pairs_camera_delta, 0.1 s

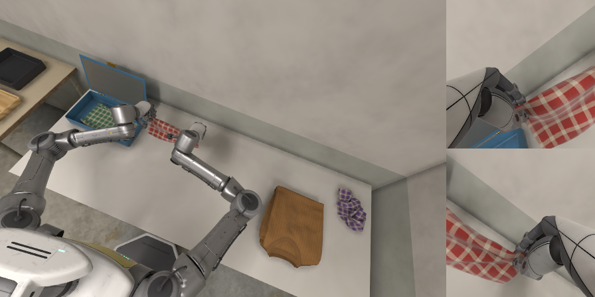R -136 -58 1076, -8 35 93, 37 -86 35, 0, tips 18 47 132, 25 61 135, 6 60 134, -11 57 131. L -370 -155 1091, -8 35 93, -37 86 -35, 0, tips 18 -46 132, 25 -62 136, 7 -62 135, -11 -56 131. Base. Camera 1982, 14 -47 -87

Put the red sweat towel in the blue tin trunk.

R: position x=-25 y=-6 z=-3 rotation rx=+0.3 ry=+0.2 rz=+0.0 thumb thumb_x=+1 thumb_y=+16 thumb_z=-7 index index_x=-2 index_y=-13 index_z=-5 middle middle_x=+0 middle_y=-4 middle_z=-2 ring ring_x=+0 ring_y=+0 ring_z=+0 | L: position x=-25 y=-5 z=-3 rotation rx=+0.4 ry=+0.1 rz=+0.0 grip=-1 thumb thumb_x=+1 thumb_y=-16 thumb_z=-6 index index_x=-2 index_y=+14 index_z=-5 middle middle_x=+0 middle_y=+7 middle_z=-3 ring ring_x=+0 ring_y=+0 ring_z=+0 | base forward=+0 left=+0 turn_left=+0.0
